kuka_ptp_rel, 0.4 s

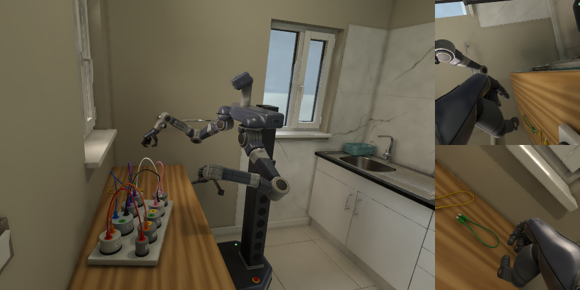R joints 55 64 -55 88 51 -83 11, 573 -323 1027, 0 0 -100, 100 7 0, 11, tips 17 29 106, 18 65 108, 6 43 74, -10 40 66, -21 39 60. L joints 99 51 -93 112 114 -82 -142, 349 173 980, 60 -59 -54, 70 72 0, 25, tips 15 -19 124, 15 -74 125, 6 -43 74, -10 -40 66, -21 -39 59. Torso joints 601. Base. Camera 620 1343 1504, -29 -92 -26, -96 29 6

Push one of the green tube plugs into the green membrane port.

R: PTP_REL {A1 -3.59, A2 -5.51, A3 -3.52, A4 -10.81, A5 -4.60, A6 12.01, A7 -4.21}
R: GRIP(11.3)
L: PTP_REL {A1 0.01, A2 0.04, A3 0.06, A4 0.05, A5 0.07, A6 -0.02, A7 0.05}
L: GRIP(24.4)
